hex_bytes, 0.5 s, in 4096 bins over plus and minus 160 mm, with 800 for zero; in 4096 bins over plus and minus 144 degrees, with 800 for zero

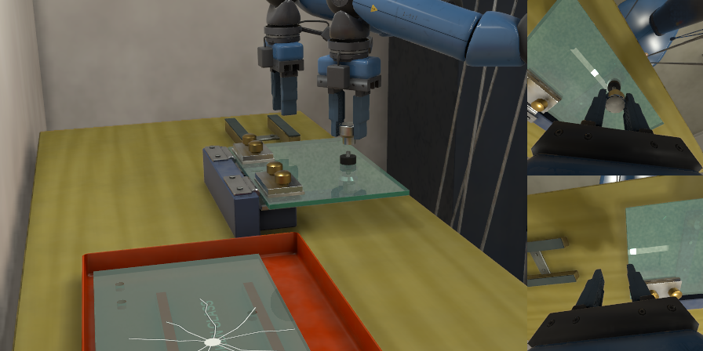R 30 333 1523, 0 100 0, 29 -1 -96, 42. L 134 337 1339, 0 100 0, 82 0 -57, 33. Base. Camera 454, -1 30 96, 100 3 0

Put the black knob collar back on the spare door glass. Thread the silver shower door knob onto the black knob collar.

7B56B57FA8007FE82D8D581D7E08727FD7FE7E2C74800800800
